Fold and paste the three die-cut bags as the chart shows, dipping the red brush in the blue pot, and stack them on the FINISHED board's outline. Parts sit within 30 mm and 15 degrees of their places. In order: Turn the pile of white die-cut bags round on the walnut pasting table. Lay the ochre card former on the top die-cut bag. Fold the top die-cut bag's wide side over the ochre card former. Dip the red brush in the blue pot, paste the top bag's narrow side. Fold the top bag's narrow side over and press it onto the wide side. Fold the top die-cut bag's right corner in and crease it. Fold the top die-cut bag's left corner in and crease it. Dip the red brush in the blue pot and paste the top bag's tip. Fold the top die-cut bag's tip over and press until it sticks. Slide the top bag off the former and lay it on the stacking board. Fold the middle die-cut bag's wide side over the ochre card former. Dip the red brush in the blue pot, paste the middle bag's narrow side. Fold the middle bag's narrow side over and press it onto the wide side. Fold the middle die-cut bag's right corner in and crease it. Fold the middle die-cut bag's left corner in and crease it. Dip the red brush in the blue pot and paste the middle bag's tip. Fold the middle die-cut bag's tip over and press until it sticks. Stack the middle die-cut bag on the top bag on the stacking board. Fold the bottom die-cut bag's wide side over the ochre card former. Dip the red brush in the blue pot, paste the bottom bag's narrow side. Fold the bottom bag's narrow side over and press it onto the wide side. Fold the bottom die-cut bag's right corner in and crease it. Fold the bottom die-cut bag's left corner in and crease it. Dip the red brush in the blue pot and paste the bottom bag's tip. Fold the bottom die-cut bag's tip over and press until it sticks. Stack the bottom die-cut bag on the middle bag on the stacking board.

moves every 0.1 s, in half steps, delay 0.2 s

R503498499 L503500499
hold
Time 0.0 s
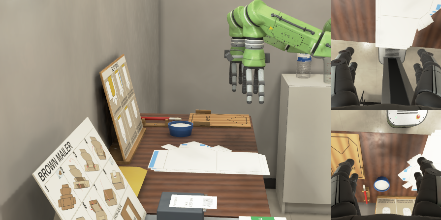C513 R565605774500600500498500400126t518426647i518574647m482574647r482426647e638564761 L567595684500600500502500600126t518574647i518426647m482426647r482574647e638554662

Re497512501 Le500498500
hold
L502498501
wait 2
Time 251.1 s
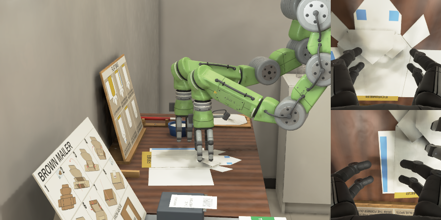C513 R513647733500600499503499400054t518465634i518535635m482535635r482465635e588588755 L529648697504600500504500400101t518559647i518441646m482441646r482559646e596607672

Re498502499 L458488481500500496500e458474505
L455492488
L453494492499498497500
L453498492500498496500
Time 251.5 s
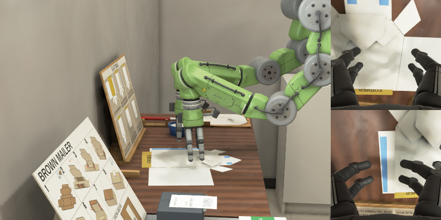C513 R513647733500600499503499400054t518465634i518535635m482535635r482465635e588588755 L521645692508600501504500400105t518561647i518439646m482439647r482561647e588603672

L451496496500500496500
L451496497499500497500
L450498499499500497500
R503500497 L452498500502500496500
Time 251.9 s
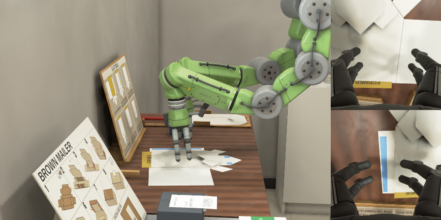C513 R513647733500600499503499400054t518465634i518535635m482535635r482465635e588588755 L510645690512599501505500400105t518561647i518439646m482439647r482561647e577598674

R503502488 L454500505502498496500
R504504477 L454502510501498498500
R502504470 L454502514499500497500
R502504470 L456502515499500497500
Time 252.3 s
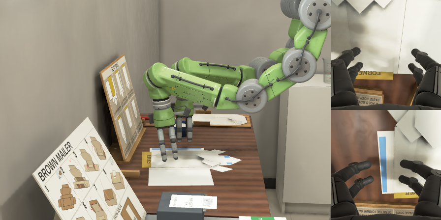C513 R513648732500600499503499400054t518465634i518535635m482535635r482465635e588588755 L499645691515599501505500400105t518561647i518439646m482439647r482561647e565594675

R502504470 L458504520501500498500
R503504473 L461508528502500496500
R503504473 L461508533502498496500
R503504473 L464506530501498498500
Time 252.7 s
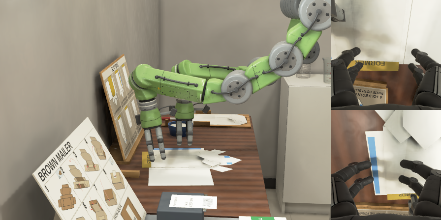C513 R514649726500600499503499400054t518465634i518535635m482535635r482465635e587588753 L489646694518598501506500400105t518561647i518439646m482439647r482561647e554587678

R503502484 L478502519
hold
R503498499
hold
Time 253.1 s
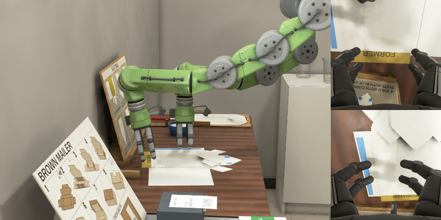C513 R514650721500600499503499400054t518465634i518535635m482535635r482465635e586588751 L482648700521598501506500400105t518561647i518439646m482439647r482561647e544576682

hold
hold
hold
L504496500
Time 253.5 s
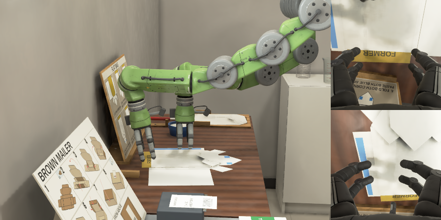C513 R514650721500600499503499400054t518465634i518535635m482535635r482465635e586588751 L482648700520598501506500400105t518561647i518439646m482439647r482561647e544577682

hold
hold
hold
R502494525 L503486499t500493500i500506500m500506500r500494500
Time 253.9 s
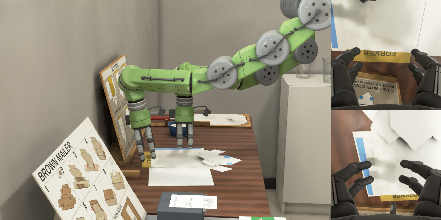C513 R514650721500600499503499400054t518465634i518535635m482535635r482465635e586588751 L482648700520598501506500400105t518561647i518439646m482439647r482561647e544577682

R499488550 L509476495t500487500i500512500m500511500r500489500
R501486562 L534474474499502502500i500513500m500512500r500488500
R500488557 L564478450498502504500i500513498m500512499r500488499
R503492537 L585482438500500504500t500497500i500513493m500512494r500488494
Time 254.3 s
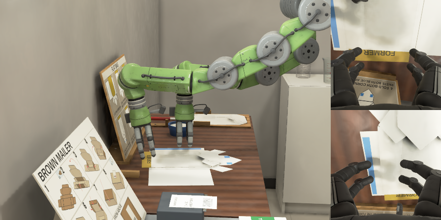C513 R514649726500600499503499400054t518465634i518535635m482535635r482465635e587588753 L482645699520598501506500400093t518554647i518445646m482445647r482555647e545578681

L589484439500500504500t500497500i500513487m500513489r500487489
L590486446500500504500t500494497i500512487m500513486r500487486
L591488458498502504500t500492493i500503493m500504493r500494492
L596492471498502504500t500491490i500503496m500503495r500497495
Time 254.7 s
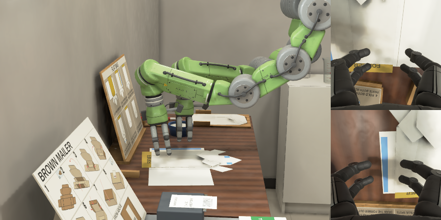C513 R514647734500600498503498400054t518465634i518535635m482535635r482465635e588588756 L498641688516599501506501400068t518547647i518463639m482461641r482539641e563592674

L601496486498500504500t500489487m500502498r500498498
L605498495498500504500t500489495i500507497m500508497r500493497
L607500500498502504500t500503502i500501499m500500499r500500499
L607502506498502504500t500503500i500499500m500499500r500501500
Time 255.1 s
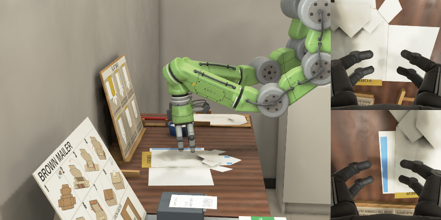C513 R513647734500600499503499400054t518465634i518535635m482535635r482465635e588588756 L515639681512599501505501400052t518536638i518469631m482468632r482531632e584597670

L605502510498502504500t500500495i500498501m500498500
L593506522500500504500t500495496i500504500m500504499r500496499
L577510539500500504500t500490497i500514494m500515494r500485494
L558514561500502504500t500501500i500499500m500501500r500499500
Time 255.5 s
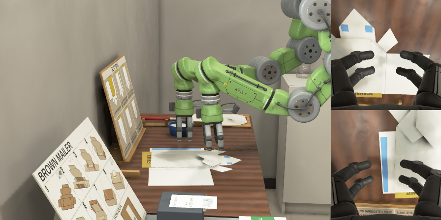C513 R514647734500600499503499400054t518465634i518535635m482535635r482465635e588588756 L537639682507600500505500400047t518534635i518471630m482470631r482530630e607600667

L542518578498502504500t500502499m500495502r500505502
L531520593500500504500r500509503
L520520597500500504500
L493520565m500498500
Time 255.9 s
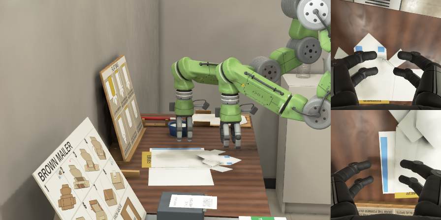C513 R514647734500600499503499400054t518465634i518535635m482535635r482465635e588588755 L552642694502600499504499400040t518530631i518474629m482475630r482525630e616605664

L462520525
L446522502
L446522498
L455524497
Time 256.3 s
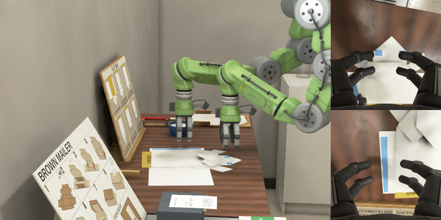C513 R514647734500600499503499400054t518465634i518535635m482535635r482465635e588588755 L550646707500600499504499400044t518530631i518470630m482470631r482530630e611608667

L463528499
L472532498501500503500
L478532499
L487526499
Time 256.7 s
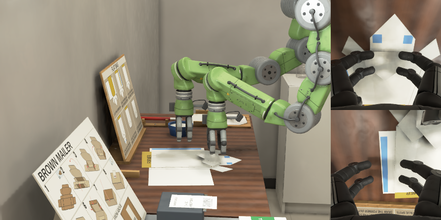C513 R513647734500600499503499400054t518465634i518535635m482535635r482465635e588588755 L540652707501600499504499400044t518530631i518470630m482470631r482530630e604609670

L498522499
L500516500
L503522499i500499501
Lt500499501
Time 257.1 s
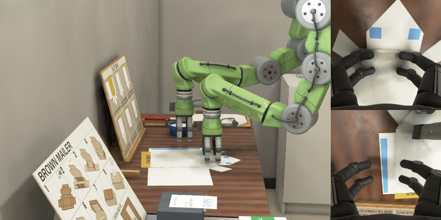C513 R514647734500600499503499400054t518465634i518535635m482535635r482465635e588588755 L537657707500600500504500400044t518531630i518471630m482471630r482530630e603610671

Li500498502m500499502r500499502
Lt500498502
Li500498503m500498503r500499503
hold
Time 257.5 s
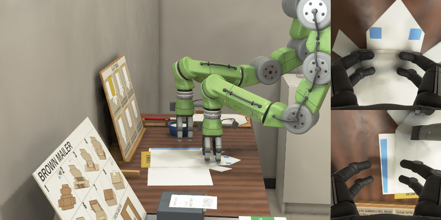C513 R514647734500600499503499400054t518465634i518535635m482535635r482465635e588588755 L537657707499600500504500400044t518531629i518471629m482471629r482530629e603610671

Lt500498502i500498503
R497502501 Lt500498502i500497503m500498503r500500503
R496502500 L503522499t500498503i500497504
Lm500498503r500500503
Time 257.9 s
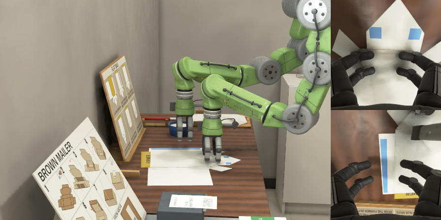C513 R514647734500600499503499400054t518465634i518535635m482535635r482465635e588588755 L537657707499600500504500400044t518531630i518471629m482471630r482530630e603610671

Lr500500503
Lr500500503
Lm500497503
Li500496503
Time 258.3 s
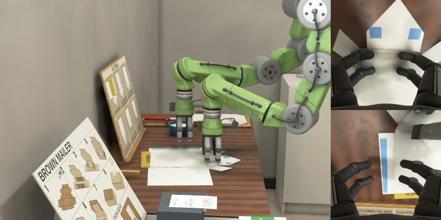C513 R514647734500600499503499400054t518465634i518535635m482535635r482465635e587588755 L537657707499600500504500400043t518530631i518471630m482471630r482530630e603610671

Lt500498502
hold
hold
hold
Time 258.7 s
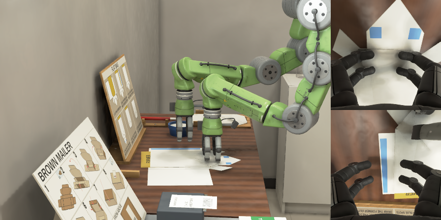C513 R514647734500600499503499400054t518465634i518535635m482535635r482465635e587588755 L537657707499600500504500400043t518530631i518471630m482471631r482530631e603610671

Lr500501503
Li500495504
Li500495503m500496502
hold
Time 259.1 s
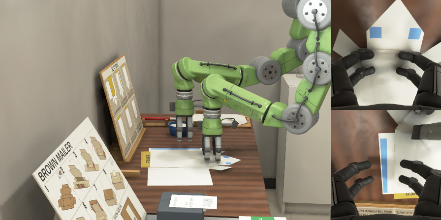C513 R514647734500600499503499400054t518465634i518535635m482535635r482465635e587588755 L536657707499600500504500400043t518530631i518471630m482470631r482530631e603610671

hold
hold
Lr500502502
hold
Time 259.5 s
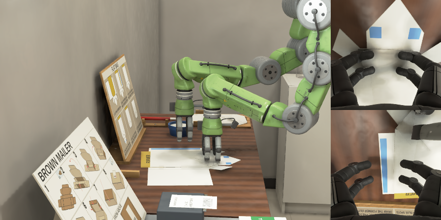C513 R514647734500600499503499400054t518465634i518535635m482535635r482465635e587588755 L536657707499600500504500400043t518530631i518470630m482470631r482529631e603610671

Lt500499501i500495503r500503502
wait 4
Lr500503503
hold
Li500494504
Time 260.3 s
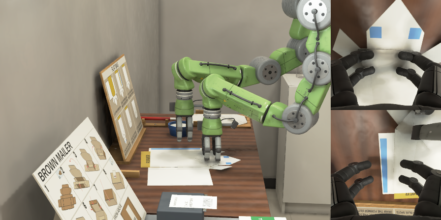C513 R514647734500600499503499400054t518465634i518535635m482535635r482465635e587588755 L536657707499600500504500400043t518530631i518470630m482470630r482529630e603610671

Lt500500502r500504503
hold
hold
hold
R497502501
hold
Lr500505503
Lm500496502
hold
Li500493504
Lt499500501
hold
Lr500506503
hold
Lt500501502
hold
Lm500495503r500506504
Li500492504
hold
Lt501502502
hold
hold
Lr500507504
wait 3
Li500491504
Lt500503502
hold
Li500491505
hold
Lm500494503
Lr500508505
Li500490505
hold
hold
Lt500503503
hold
hold
Lt499504502
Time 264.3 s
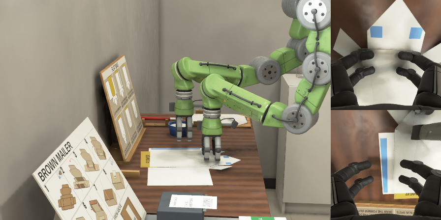C513 R513647734500600499503499400054t518465634i518535635m482535635r482465635e587588755 L536657707499600500504501400043t519529631i518470631m482470631r482530631e603610671

hold
Li500489504r500509504
Lt500504502
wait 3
Lm500494502
hold
Lt501503502r500509504
hold
L507512494
L507500494m500495502
L506500496i500491504
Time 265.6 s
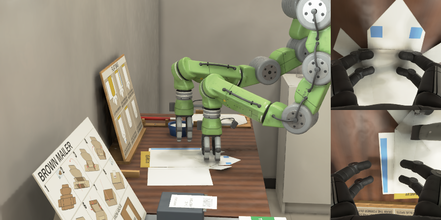C513 R513647734500600499503499400054t518465634i518535635m482535635r482465635e587588755 L536657707499600500504500400045t519531631i518469631m482469631r482530631e603610671

Lt500497499i500504500m500506499r500497500
Lt499490496i500517494m500518494r500484494
Lt499484493i500527488m500526488r500475488
Lt500501500i500500499m500498500r500501499
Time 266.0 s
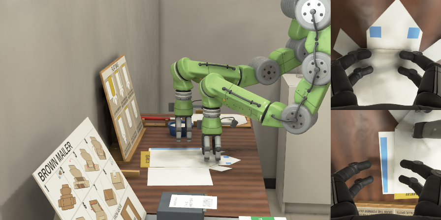C513 R513647734500600499503499400054t518465634i518535635m482535635r482465635e587588755 L536656707500600500504500400048t519531632i518466632m482468632r482532632e603610671

L502498501t500507502
Lm500485506
Lm500489504r500510504
Lm500490503r500509503
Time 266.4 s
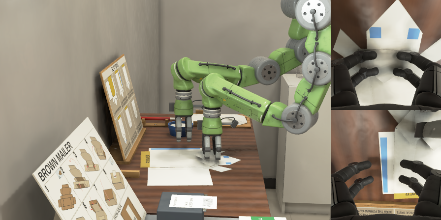C513 R513647734500600499503499400054t518465634i518535635m482535635r482465635e587588755 L537656707500600500504500400039t518528630i518474630m482476628r482524628e603610671

Lm500491503r500508503
Lm500492503r500508503
Lr500507503
Lm500493503r500506503
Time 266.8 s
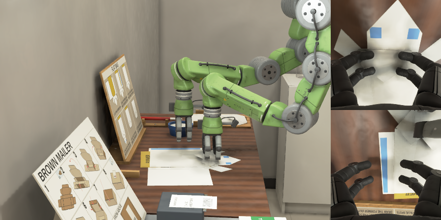C513 R513647734500600499503499400054t518465634i518535635m482535635r482465635e587588755 L537656707499600500504500400044t518530630i518470630m482470629r482530629e603610671

Lm500494504r500506504
hold
hold
Lm500495503
Lr500505503
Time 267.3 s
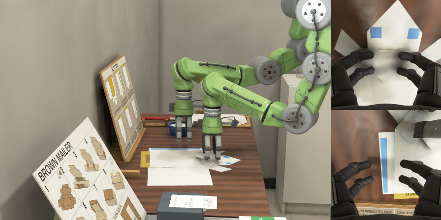C513 R513647734500600499503499400054t518465634i518535635m482535635r482465635e587588755 L537656707499600500504500400044t518530630i518470630m482469631r482531631e603610671

Lm500496503
Lr500504503
hold
hold
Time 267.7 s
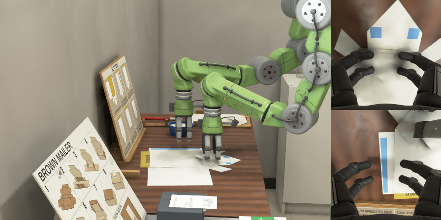C513 R513647734500600499503499400054t518465634i518535635m482535635r482465635e587588755 L537656707499600500504500400044t518530630i518470630m482469631r482531631e603610671

L503504499m500496502
L503490499t500505504i500494506m500489507r500511507
L502476496t500508510i500491512m500482514r500518514
R502498501 L490472482500500496500t500514515i500488514m500480515r500521515
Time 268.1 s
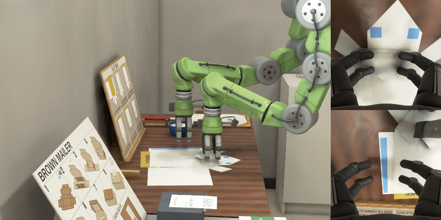C513 R513647734500600499503499400054t518465634i518535635m482535635r482465635e587588755 L537655707499600500504500400044t518530631i518470630m482468632r482532632e603610671

R502498501 L479474469t500515511i500483510m500478509r500517508
L473478463500500496500t500516505i500481505m500488502r500511502
L471480463500500496500t500515501i500484502r500506499
L467482466500498496500t500511500m500500499
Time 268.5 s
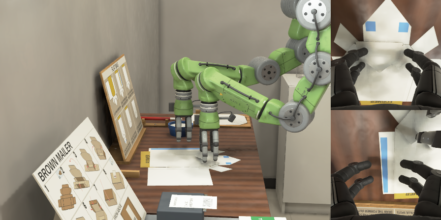C513 R513647734500600499503499400054t518465634i518535635m482535635r482465635e587588755 L534650702502600500504500400079t518547646i518452646m482441648r482556647e601609671

L467484470500498496500
L466484474500500496500
L464486473500500496500
L459490479500500496500
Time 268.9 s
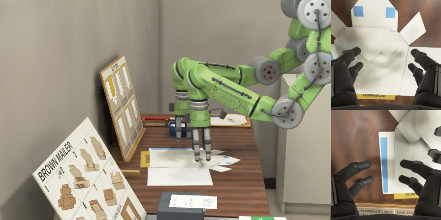C513 R513647734500600499503499400054t518465634i518535635m482535635r482465635e587588755 L526647695505600501504500400104t518560647i518440647m482440647r482561646e594606672

L457494487500500496500
L453494492499500497500
L452494494499498497500
L451496496500498496500
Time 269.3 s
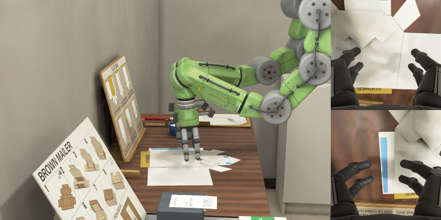C513 R513647734500600499503499400054t518465634i518535635m482535635r482465635e587588755 L517645691509600501504500400105t518560647i518440647m482440647r482561646e585603673

L451498497
L451498497499500497500
R503500499 L450498499500500496500
R503502488 L452500505
